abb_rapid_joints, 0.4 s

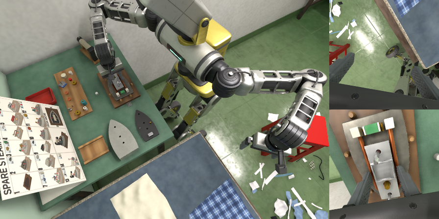R joints 83 61 -85 130 -93 91 -14, 334 -213 55, 0 0 -100, 99 -13 0, 48. L joints 90 144 -71 133 -77 104 -155, 89 479 147, 0 0 -100, 57 -82 0, 110. Torso joints 373. Base. Camera 463 395 863, -25 -35 -90, -79 61 -1
T_ROB_R: MoveAbsJ [82.6,61.3,-84.7,129.8,-93.4,91.4,-14.0], vmax, fine, tool0;
T_ROB_R: g_MoveTo 48.0;
T_ROB_L: MoveAbsJ [90.0,144.4,-71.3,132.6,-77.0,103.8,-155.2], vmax, fine, tool0;
T_ROB_L: g_MoveTo 110.0;
Set_torso [372.8];
Set_base [0.0,0.0,0.0];

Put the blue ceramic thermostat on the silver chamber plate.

T_ROB_R: MoveAbsJ [84.2,61.3,-83.2,130.0,-90.9,93.1,-13.9], vmax, fine, tool0;
